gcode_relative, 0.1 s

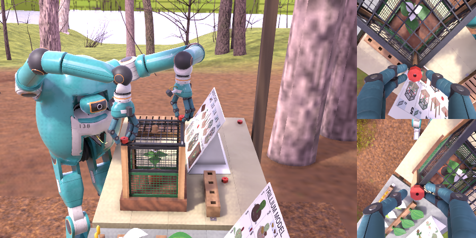R 531 -34 302, 0 -1 -100, -17 99 -1, 36, tips 0 -27 145, 12 26 146, -12 26 146. L 464 257 301, 0 -1 -100, -99 -14 1, 37, tips 0 28 145, 12 -27 146, -12 -27 147. Base. Camera 1767 -597 974, -77 50 -40, 53 85 2

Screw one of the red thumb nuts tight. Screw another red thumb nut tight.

T1 G91 G1 X0.5 Y0.3 Z0.4 A0.0 B-0.2 C11.8 S37.4
T2 G91 G1 X1.1 Y-0.3 Z0.1 A-0.3 B0.0 C12.4 S37.8
